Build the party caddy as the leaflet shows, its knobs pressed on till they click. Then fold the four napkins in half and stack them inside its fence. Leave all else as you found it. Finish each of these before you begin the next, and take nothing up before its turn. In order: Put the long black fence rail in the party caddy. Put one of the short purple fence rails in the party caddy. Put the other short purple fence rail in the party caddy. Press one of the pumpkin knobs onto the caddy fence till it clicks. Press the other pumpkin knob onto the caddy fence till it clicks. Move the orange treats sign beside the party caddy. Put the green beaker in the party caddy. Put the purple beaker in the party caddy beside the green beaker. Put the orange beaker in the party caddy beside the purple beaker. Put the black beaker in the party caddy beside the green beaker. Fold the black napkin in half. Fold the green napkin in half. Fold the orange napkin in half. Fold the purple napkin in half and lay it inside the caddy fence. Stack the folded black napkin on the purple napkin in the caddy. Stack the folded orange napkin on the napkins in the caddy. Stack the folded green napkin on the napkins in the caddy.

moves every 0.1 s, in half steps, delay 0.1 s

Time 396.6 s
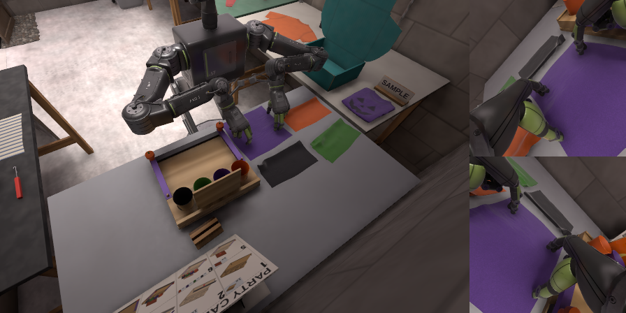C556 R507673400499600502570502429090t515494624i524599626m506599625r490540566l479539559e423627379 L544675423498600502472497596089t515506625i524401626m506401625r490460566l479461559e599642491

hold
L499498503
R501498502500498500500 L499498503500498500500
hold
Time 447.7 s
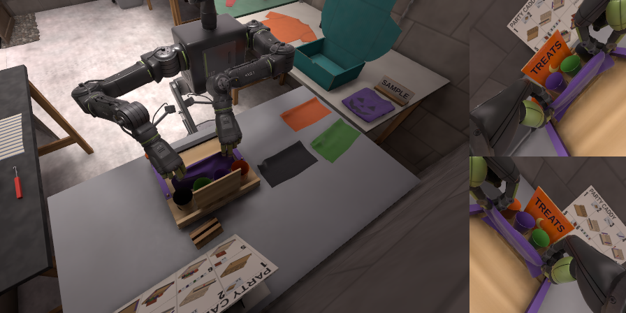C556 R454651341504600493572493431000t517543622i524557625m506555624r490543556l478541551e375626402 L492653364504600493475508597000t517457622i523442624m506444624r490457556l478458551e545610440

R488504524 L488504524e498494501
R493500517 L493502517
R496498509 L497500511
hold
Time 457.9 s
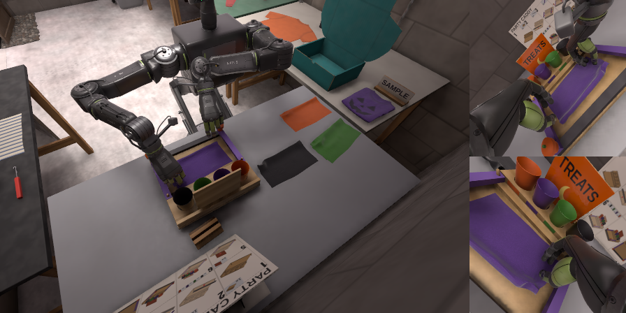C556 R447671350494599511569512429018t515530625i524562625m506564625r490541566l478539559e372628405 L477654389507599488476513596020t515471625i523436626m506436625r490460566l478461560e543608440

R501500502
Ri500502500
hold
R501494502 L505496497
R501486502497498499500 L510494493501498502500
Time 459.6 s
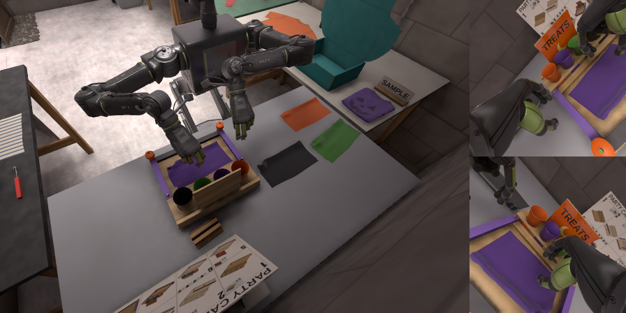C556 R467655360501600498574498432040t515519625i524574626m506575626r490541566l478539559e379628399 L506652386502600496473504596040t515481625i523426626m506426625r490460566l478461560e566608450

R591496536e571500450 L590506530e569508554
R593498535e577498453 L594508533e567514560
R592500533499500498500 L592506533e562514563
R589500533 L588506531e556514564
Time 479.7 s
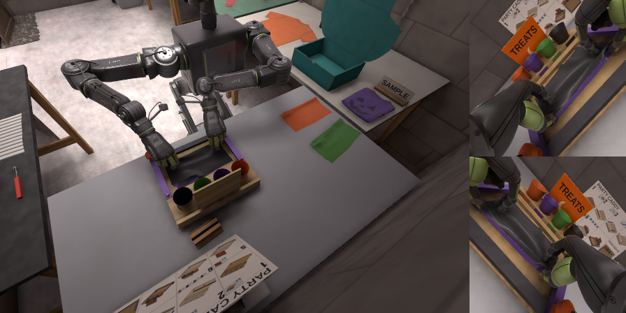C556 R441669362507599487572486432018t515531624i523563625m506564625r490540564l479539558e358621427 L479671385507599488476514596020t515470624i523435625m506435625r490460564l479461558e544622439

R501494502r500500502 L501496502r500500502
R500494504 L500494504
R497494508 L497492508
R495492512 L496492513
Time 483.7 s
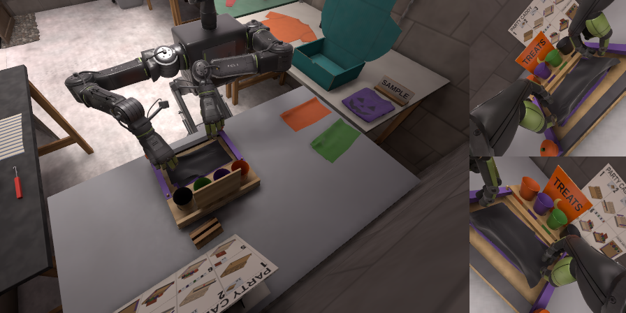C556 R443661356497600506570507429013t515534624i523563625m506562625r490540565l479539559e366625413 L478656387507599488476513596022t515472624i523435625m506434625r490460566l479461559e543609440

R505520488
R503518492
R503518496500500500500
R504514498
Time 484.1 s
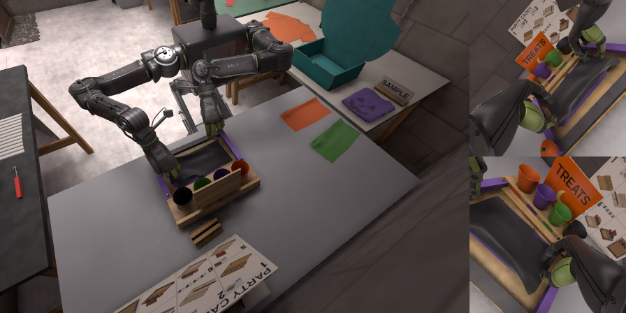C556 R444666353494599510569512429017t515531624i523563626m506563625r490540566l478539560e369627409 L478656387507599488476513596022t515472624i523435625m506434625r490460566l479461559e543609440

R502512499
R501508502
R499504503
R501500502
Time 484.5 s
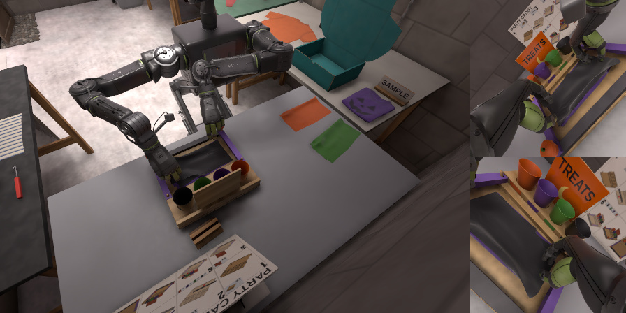C556 R444670353494599511569512429017t515531624i523563626m506563625r490540566l478539560e369628408 L478656387507599488476513596022t515472624i523435625m506434625r490460566l479461559e543609440

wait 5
R501496502
hold
R502496504
hold
R499496503
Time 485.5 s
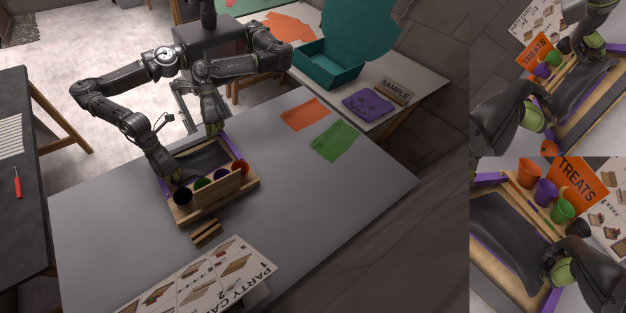C556 R444670353494599511569512429017t515531624i523563626m506563625r490540566l478539560e369628408 L478656387507599488476513596022t515472624i523435625m506434625r490460566l479461559e543609440

hold
R501498502
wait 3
R501500502
hold
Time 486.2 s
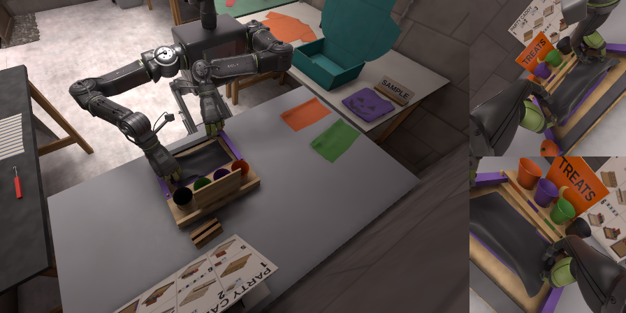C556 R444670353494599510569512429017t515531624i523563626m506563625r490540566l478539560e369628408 L478656387507599488476513596022t515472624i523435625m506434625r490460566l479461559e543609440

R504498500
R506498499
R507498496
R507498496
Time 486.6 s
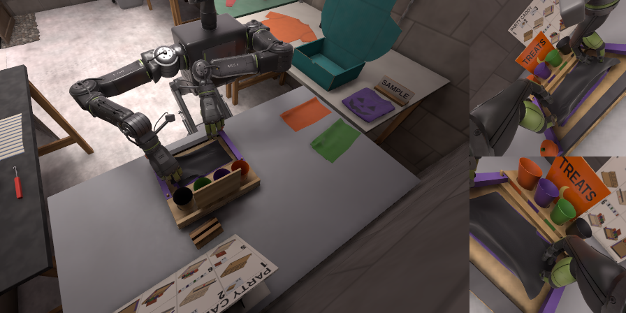C556 R445670352494599510569512429017t515531624i523563626m506563625r490540566l478539560e370628408 L478656387507599488476513596022t515472624i523435625m506434625r490460566l479461559e543609440

R508498498
R508498498
R510500497
R510500497
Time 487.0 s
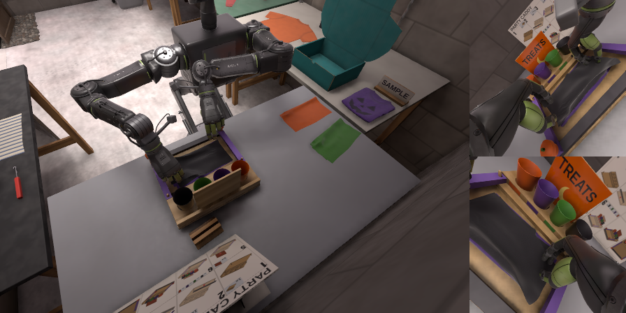C556 R446670351494599511569512429017t515531624i523563626m506563625r490540566l478539560e371629406 L478656387507599488476513596022t515472624i523435625m506434625r490460566l479461559e543609440

R507500496
R507498496
R508498498
R508498498
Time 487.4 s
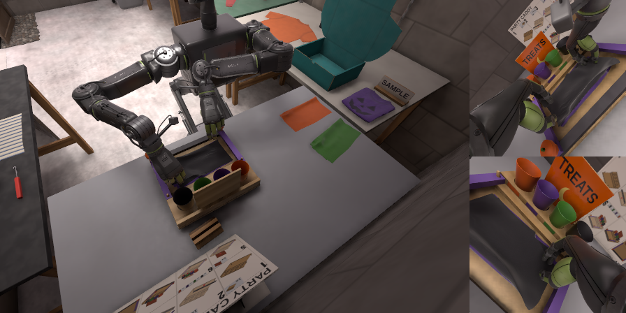C556 R448671350494599511569512429017t515531624i523563626m506563625r490540566l478539560e372629405 L478656387507599488476513596022t515472624i523435625m506434625r490460566l479461559e543609440

hold
hold
R501498502
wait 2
R501500502
hold
R501500502
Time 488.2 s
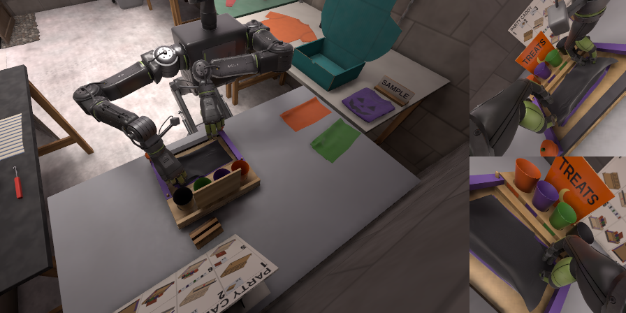C556 R449671350494599510569512429017t515531624i523563626m506563625r490540566l478539560e373630404 L478656387507599488476513596022t515472624i523435625m506434625r490460566l479461559e543609440

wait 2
R499500503
Ri501501500m500501501
R501500502
R503500501
R506500499
R508500498
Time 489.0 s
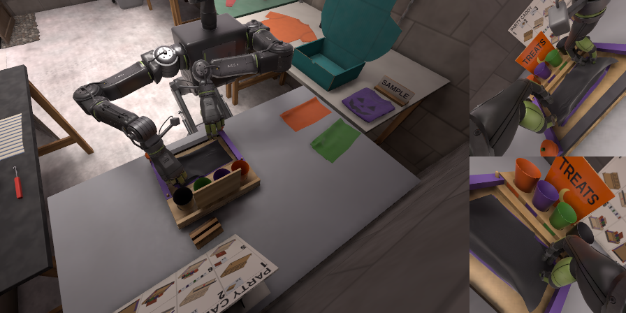C556 R449671349494599510569512429017t515531624i524563625m506562625r490540566l478539560e373630404 L478656387507599488476513596022t515472624i523435625m506434625r490460566l479461559e543609440

R509500500m500502501
R509500500m500503501
R508500498
R508500498
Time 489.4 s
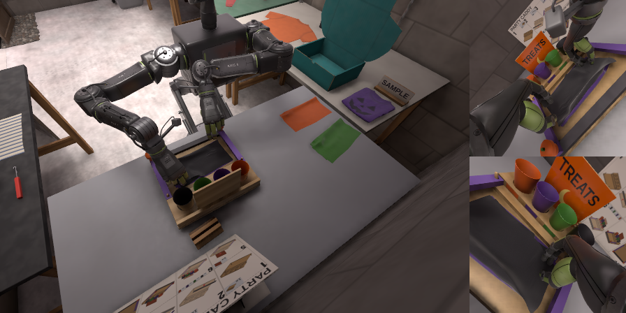C556 R450671349494599510569512429016t515531624i524562625m506562625r490540566l478539560e374631403 L478656387507599488476513596022t515472624i523435625m506434625r490460566l479461559e543609440

R508500498m500503501
R508500498i500502500
R508500498m500504501
R506500499i500503501m500504502
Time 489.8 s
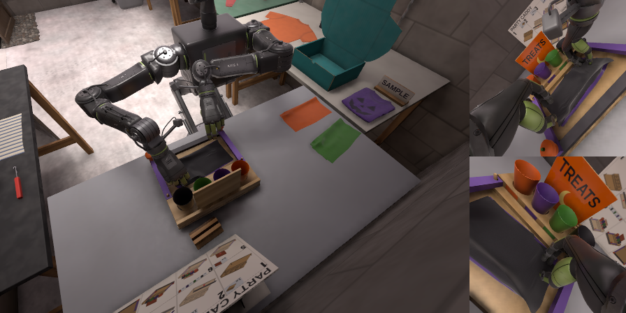C556 R451671348494599510569512429016t515531624i524562625m506562625r490540566l478539560e375631402 L478656387507599488476513596022t515472624i523435625m506434625r490460566l479461559e543609440

hold
Ri500502501
hold
R503500501i500502501
R501494502m500504501 L506496499501500502500
R500486504497498499500 L509494495
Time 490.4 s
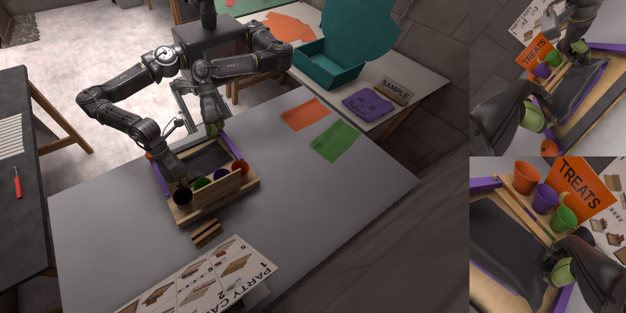C556 R452671348494599510569512429017t515531624i524563625m506563625r490540566l478539560e376631401 L478656387507599488476513596022t515472624i523435625m506434625r490460566l479461559e543609440

R501474506496496497500i500501500 L517490489504498503500
R500460509494494497500i500499499m500499500 L521486484506498503500
R499454512493494495500i500498499m500497499 L527484483506498503500
R503456514493496495500t500493500i500505499m500503499 L531486486505500504500t500507501i500493500m500493500e517490507
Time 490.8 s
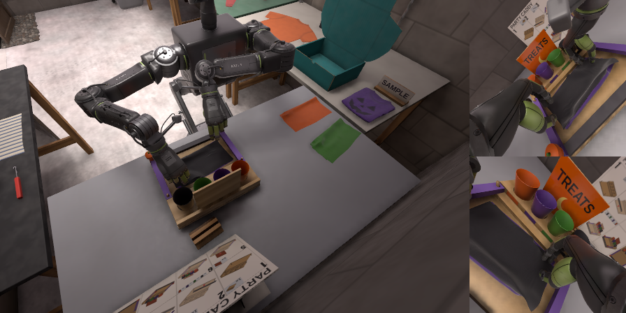C556 R452666349495600508571509430020t515531624i524565626m506566626r490540566l478539560e375630402 L481655385505599491475510596022t515472624i523435625m506434625r490460566l479461559e545609441

R516460519493496495500t500489500i500510500m500509499 L542488494504500503500t500509501i500491500m500491500e532488513
R534466527494496497500 L555490501504498503500m500493500e542492516
R550472535494498497500 L566494511504500503500t500504500
R559478539494500497500i500502500 L574496516504500503500
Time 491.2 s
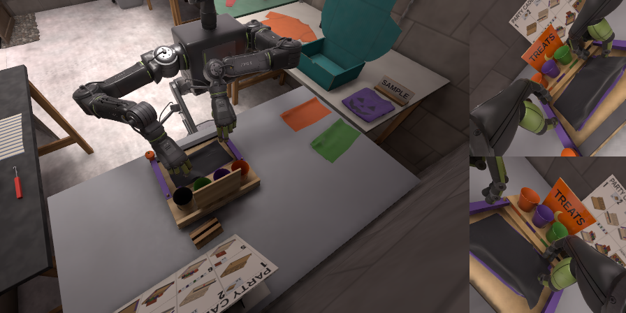C556 R455658352499600502574503432036t515521624i524572625m506573625r490540566l478539560e374629403 L490653383503600494474506596038t515479625i523427625m507426625r490460566l479461559e552608443

R565482543495500496500 L579498522
R569482545495500496500 L579498527503500501500
R573486550496500497500 L582498536e569502545
R579490556 L582500545e573504554
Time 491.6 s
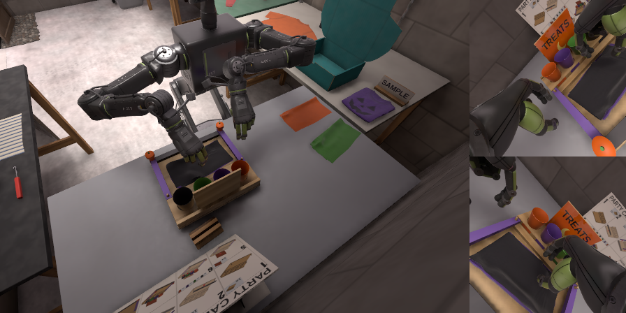C556 R469655361501600498574498432039t515520624i524574625m506574625r490540566l478539560e380630397 L506652387502600497474504596040t515481625i523426625m507426625r490460566l479461559e567609450

R583492560 L585500555e572506562
R587492563 L586500561e574504572
R590494564e591496455 L587500563
R587496563 L586500561
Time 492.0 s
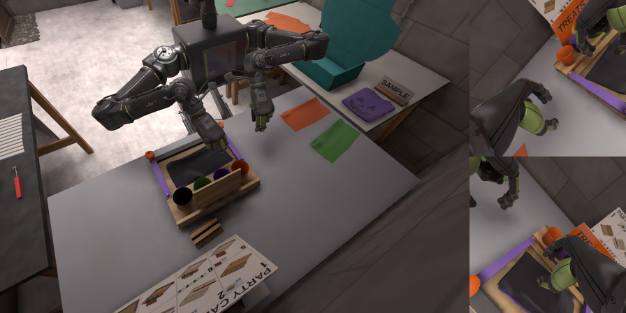C556 R486653373502600498574497432039t515520624i524574625m506574625r490540566l478539560e396632387 L524653398502600497474504597040t515481625i523426625m507426625r490460566l479461559e583610464

R587494563499500498500 L586500561
R588496565 L587502563
R585496564 L585502564
R583496565 L582502563501498502500
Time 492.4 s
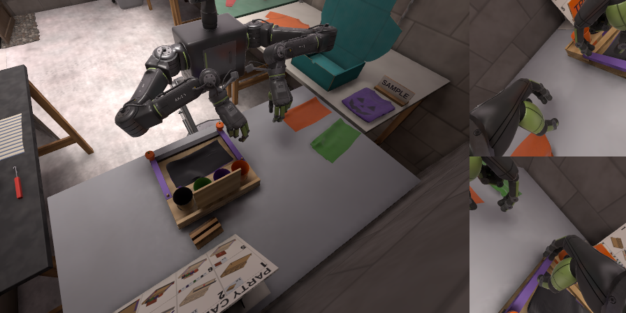C556 R505653386502600497573497432039t515520624i524574625m506574625r490540566l478539560e418632380 L543653411502600497474504597040t515481625i523426625m507426625r490460566l479461559e597614484

R582498563503500501500 L580502562503498501500
R581500564e607486507 L579502565503498501500e519512610
R578502563503500501500e605486515 L576502564504498503500
R576502564e599488521 L576502564504496503500
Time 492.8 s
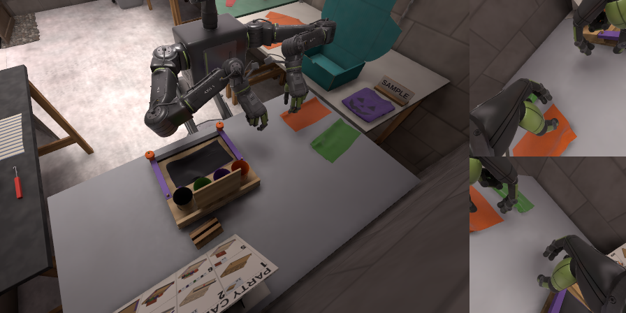C556 R523653400501600498573498432039t515520624i524574625m506574625r490540566l478539560e442630380 L561654425501600498473502596040t515481625i523426625m507426625r490460566l479461559e603618508

R576504564503500501500e595486527 L576504564
R576502564503502501500e587464534 L576502564503498501500
R573504563e577446535 L573504563505498502500
R571502558502500499500e573452541 L570504561503496501500
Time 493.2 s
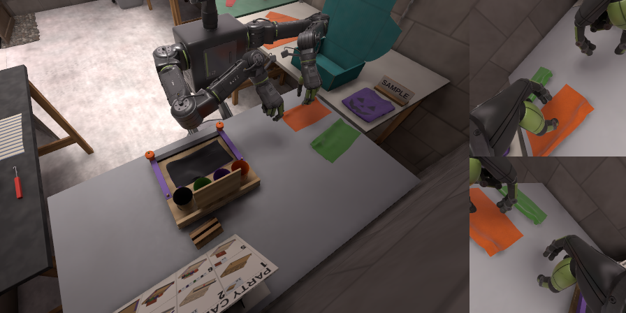C556 R540654414499600500573501432039t515520624i524574625m506574625r490540566l478539560e463625385 L578655439499600500471500596040t515481625i523426625m507426625r490460566l479461559e602621531

R562508554 L562508554503496501500
R553512549502500499500e559490539 L554512548
R542518541e545478535 L541516540
R534518534e534472530 L532520535
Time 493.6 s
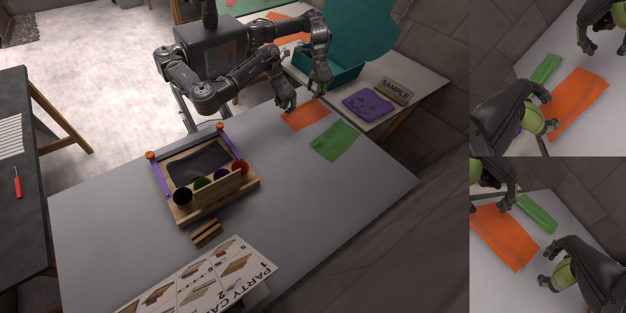C556 R554656426499600501573502431039t515520624i524574625m506574625r490540566l478539560e477619394 L592657451498600502469498595040t515481625i523426625m507426625r490460566l479461559e597624547

R527520531e532474531 L526520532
R526518529e531488529 L524518528
R520514521 L518514522
R512510514 L512508514
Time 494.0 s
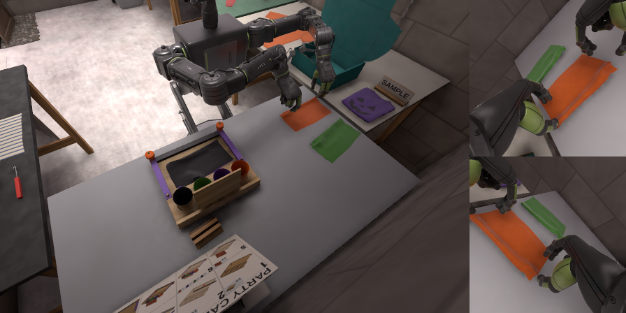C556 R562660433499600501572502431039t515520624i524574625m506574625r490540566l478539560e484614400 L599662458498600502469498595040t515481625i523426625m507426625r490460566l479461559e593625555

hold
L498500501
L497498499
hold
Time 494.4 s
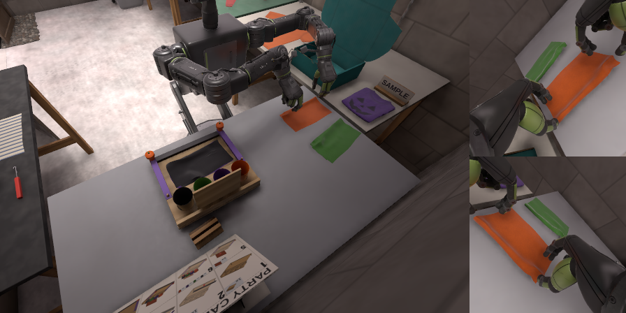C556 R563662435499600501572502431039t515520624i524574625m506574625r490540566l478539560e486615402 L601664460498600502469498595040t515481625i523426625m507426625r490460566l479461559e592626557

R498498501
hold
R496498500 L496496497
L495496498
hold
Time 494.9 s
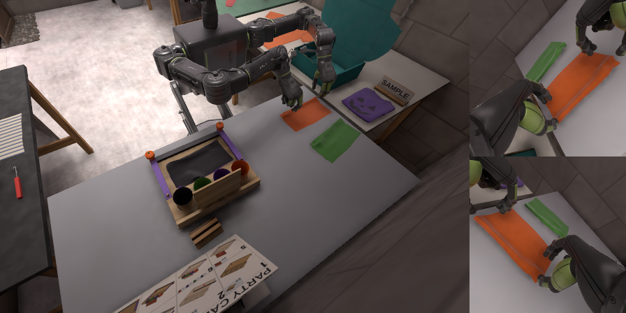C556 R563662435499600501573502431039t515520624i524574625m506574625r490540566l478539560e486615402 L600663460498600502469498595040t515481625i523426625m507426625r490460566l479461559e592626557

R497498499
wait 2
R497502499 L497500499
R496506502 L497504499
R496514502 L496512500
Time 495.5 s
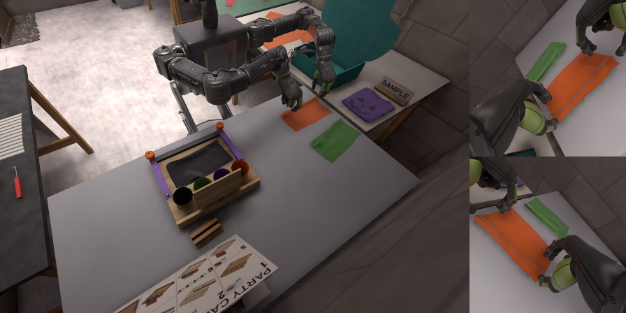C556 R563663435499600501573502431039t515520624i524574625m506574625r490540566l478539560e486615401 L600664460498600502469498595040t515481625i523426625m507426625r490460566l479461559e592626557

R496518502 L496518502
R495522503 L496524502
R495524503 L496526502
R496522502 L496524502
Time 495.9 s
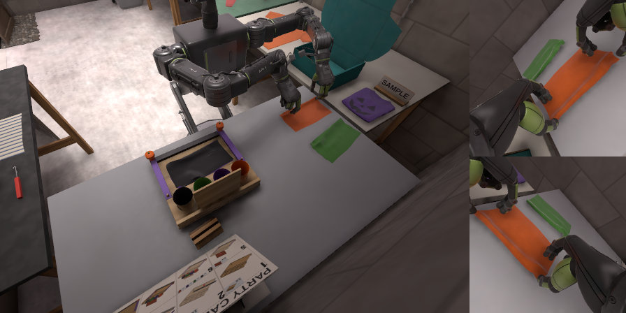C556 R562667436499600501573502431039t515520624i524574625m506574625r490540566l478539560e486617401 L600668460498600502469498595040t515481625i523426625m507426625r490460566l479461559e592626558

R496520502 L496520500
R496518502 L497518499
R498516501 L498516501
R498514501 L498514501
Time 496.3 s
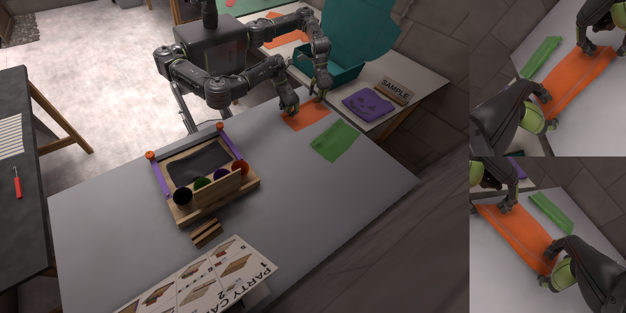C556 R562672436499600501572502431039t515520624i524574625m506574625r490540566l478539560e486620401 L599673460498600502469498595040t515481625i523426625m507426625r490460566l479461559e591626558

R498512501 L498510501
R497508499 L497506499
R497504499 L497504499
hold
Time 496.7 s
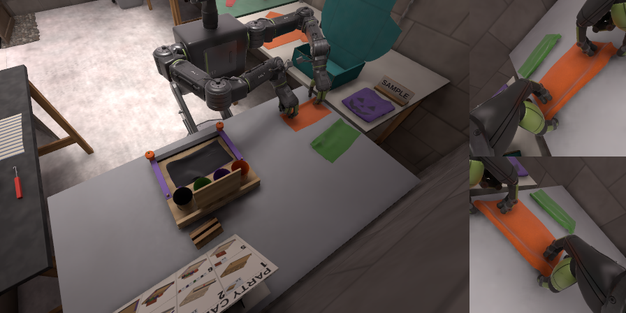C556 R562674436499600501572502431039t515520624i524574625m506574625r490540566l478539560e486622401 L599676460498600502469498595040t515481625i523426625m507426625r490460566l479461559e591626559

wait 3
R498500501 L498500501
L498502501
L498504501
R497500499
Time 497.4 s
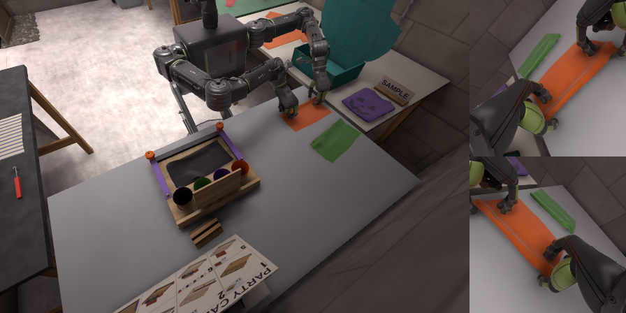C556 R562675436499600501572502431039t515520624i524574625m506574625r490540566l478539560e486622401 L599676460498600502469498595040t515481625i523426625m507426625r490460566l479461559e591626559

L497502499
hold
L497500499
Lm500499500
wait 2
R500500500
R500502500 Li501499501
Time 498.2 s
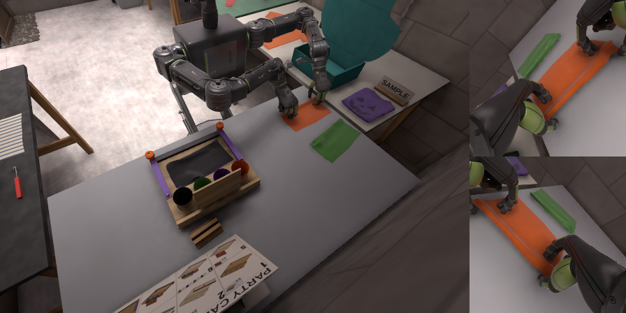C556 R562675436499600501572502431039t515520624i524574625m506574625r490540566l478539560e486622401 L599677460498600502469498595040t515481625i523426625m506426625r490460566l479461559e591626559

R498502501 Lm500499501
R497502499
L498500501
hold
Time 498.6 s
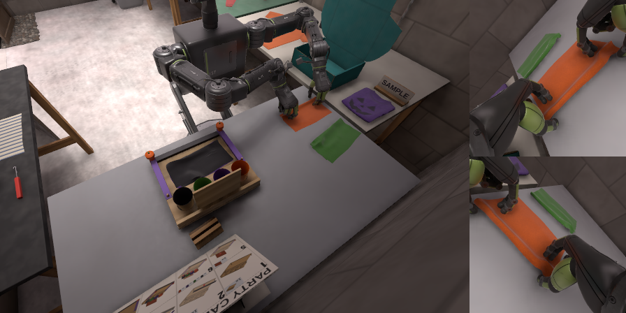C556 R562676436499600501572501431039t515520624i524574625m506574625r490540566l478539560e486622401 L599677460498600502469498595040t515481625i524426626m506426625r490460566l479461559e591626559

hold
Li500499500
Rm500500501 Li500499499m499499500
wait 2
L499500498i500501500
Rm500501500
hold
Lm500499501
Rt500503500i500499500m500499500 Lt500497499m500501500
Rt501508499i500496499m500496499r500501498l500500498 L498500501t500492499i500503500m500503500r500500498l500500499
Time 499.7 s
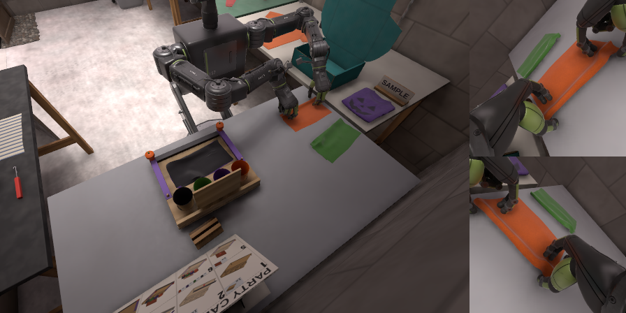C556 R562676436499600501573501431039t515520624i524574625m506574625r490540566l478539560e486622401 L599677460498600502469498595040t515481625i524426625m506426625r490460566l479461559e591626559

Rt500501500i500499500m500499500r500501500l501500500 Lt500498500i500501500m500501500r500500499l500500501
Rt500505499i500497500m500497500r500500499l501500499 L497500504t500495500i500503500m500503500l501500500
R496498502t500499500i500501500m500500501r500500501l500500501 Lt500501500i500501500m500501500r500500501
Rt500506499i500498500m500498500r500500499l500500499 Lt500494499i499503500m500503500r500500499
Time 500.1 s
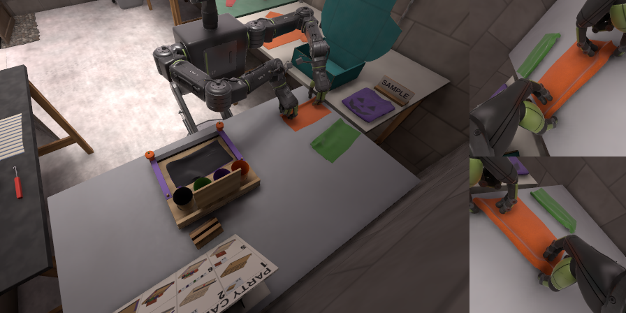C556 R562676436499600501572501431032t515525624i524572625m506572625r490540565l479539559e486622401 L599677460498600502469498595033t515476624i524427625m506428625r490460565l479461559e591626559

Rt500499500i500499500m500499500r500500501l500500501 Lt500499500i500501500m500501500r500500501
Rt500505499i500497500m500497499r500500499l500500499 Lt500494499i500503499m500503499r500500499l500500499
Rt500498501i500501500m500499500r500500501l500500501 Lt500502500i500501500m501500500r500500501l500500501
Rt500503500i500498500m500498500r500500499l500500499 Lt500497500i500503500m500503500r500500499l500499500
Rt500498500i500499500m500500501r500500501l500500501 L496498502t500502501i500499501m500499501r500500501l500500501
Rt500505499i499496499m500497499r500500499l500500499 Lt500495500i499502500m500502500r500500499l500500499
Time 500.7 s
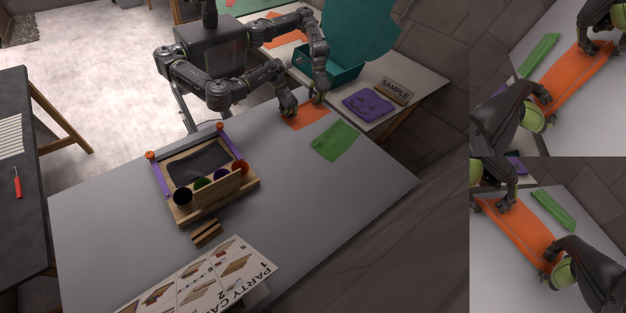C556 R562676436499600501572502431029t515527624i524571625m506570625r490540566l478539559e486622401 L599677460498600502469498595028t515472623i524429625m506429625r490460565l479461559e591626559

Rt500500501i499500500m500499500r500500501l500500501 L498500501t499500500i500502500m500501500r500500501l500500501
Rt500505500i500498500m500497500r500500499l501500499 Lt500503500i500504500m500502500
Rt500496501i501500501m500500501r500500501l501500501
Li500504500
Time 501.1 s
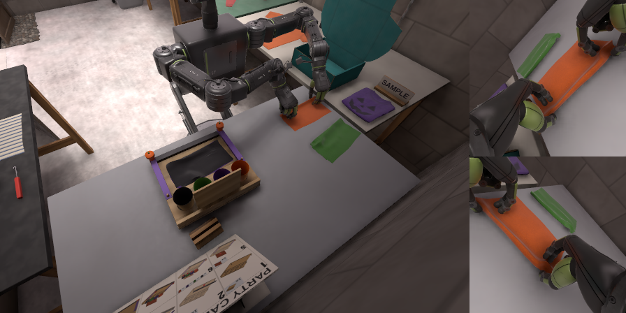C556 R562676436499600501572502431024t515529624i523569625m506569625r490540566l478539559e486622401 L599677461498600502469498595026t515472624i524430626m506431625r490460566l479461560e591626559

Rt500499500i500501500 Lt500498500i500502499l500500499
Rt500507498i500498499m500497499r500500499l500500499 L496500502t500493499i499504499m500503499r500500498l500500498
Rt500501500i500499500m500499500r500500499l500500499 L497500504t500500501i500502500m500501500r499500500l501500500
Rt500504499i500497499m500497499 Lt500497500i500504500m500502500r500500499l501500500
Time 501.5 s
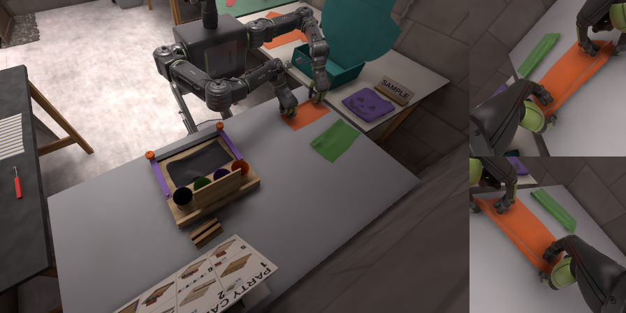C556 R562676436499600501572502431024t515529624i524568625m506568625r490540566l479539560e486622401 L599677461498600502469498595025t515472624i524432625m506432625r490460566l478461559e591626559

Rt501507498i499495499m500496499r500500497l500500498 Lt500500501i500503500m500502501r500500501l500500501
Rt500501501i500497501m500496501r500500501l500500501 Lt500496499m500502500
Rm500497501 L496500502t500498500i500504500m500504500
Rt499494502i500501501m500501501 Lt500496499i500503499m500502499
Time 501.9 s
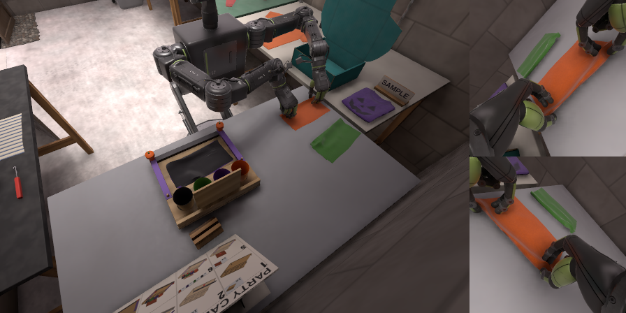C556 R562676436499600501572502431014t516535622i523564624m506564624r490540564l479539558e486622401 L599677461498600502469498595020t515470624i524435625m506434625r490460566l479461560e591626560

Rt500504499i500498499m500497499r500500499l500501500 Lt500500501i500503500m500502500
Rt500501500i500499500m500499500r499500500l501500500 Lt500496499i499503499m500502499l501500499
Rl501500500 L498498501t501492498i499505499m500504499r500500497l501500497
Rt500500501i500498501m500498501r500500501 Lt501487496i499507498m500506498
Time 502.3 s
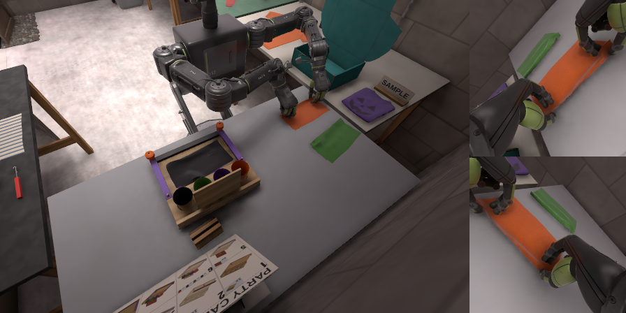C556 R562676436499600501572502431014t515533624i523562625m507562625r490540565l479539559e486622401 L599677461498600502469498595015t515468624i524437625m506437625r490460566l479461560e590626560

Rt500504499i500499499m500498499r500500499l500500499 L498498501r500500497
Rt500503500i500497500m500496500r501500500l499500500 L498498501t500493498i499504499m500504499r500500497l501500498
R496500502t500504499i500497499m500498499 L496498502l501500498
Rt501507498i500495499m499496499r500501498l500500498 Li500503499r500500497l500500498
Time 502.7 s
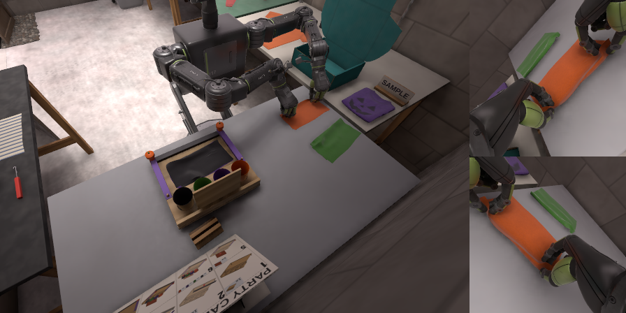C556 R562676436499600501572502431010t515535624i523560625m507560625r490540566l479539559e486622401 L599677462498600502469498595001t516458622i523443624m506442623r490460562l479461556e590626560

Rt501513496i499493498m499494498r500500497l501501497 L498498501t500495498i500503499m500504499r500500497l500500498
Li500504499l500500498
Rr500500497l501501497 Lt500495498r500499497l500499498
Ri499495499m500496499r500500497 Ll500499498
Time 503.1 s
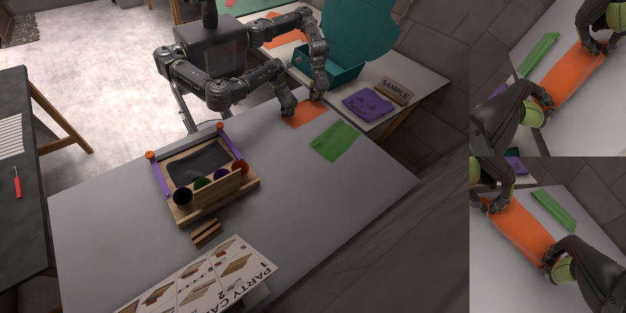C556 R562676436499600501572502431000t516541622i523556624m506556624r490540563l479540557e486623401 L599677462498600502469498595000t517458622i523444624m507442624r490460559l479461554e590626560

Rt500508497l500500498 Lt500494498
Rm500496498r500500497l500500498 Lm499504498r499499499l500499499
Rt501509497i499495498m500496498l500500498 Ll500499499
Rr500501497l500501498 Lr500498499
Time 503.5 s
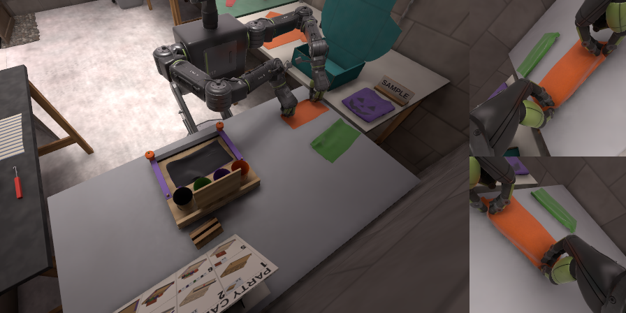C556 R562676436499600501572502431000t516541623i523556625m506555624r491540560l479540554e486622401 L599677462498600502469498595000t517458622i523444624m507442624r490459557l478459552e590626560

Rl500501498 Lm500504499
Rr499501498
Rr499501499l500501499
Li499504499r499499500
hold
R499498498504500503500t500505498i500497499m500498499r500500501l501499501
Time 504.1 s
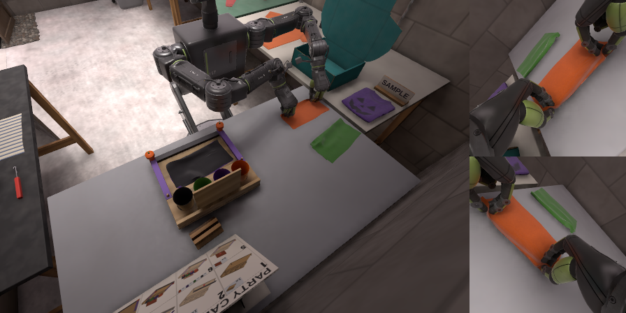C556 R562676436499600501572502431000t516541623i523556625m506555624r490542557l478542551e486622401 L599677462498600502469498595000t517458622i523444624m506443624r490457556l478459551e590626560

R499498498508500507500t499497501i500502500m500503501r500499504l501497503 Lt500493498
R499498498509500509500t499492501i501505500m500505501r500499508l501498507
R499498498506500508500t499489502i501507501m500508501r500499507 Lm500504499
R499498498505500504500i501507501l500500504
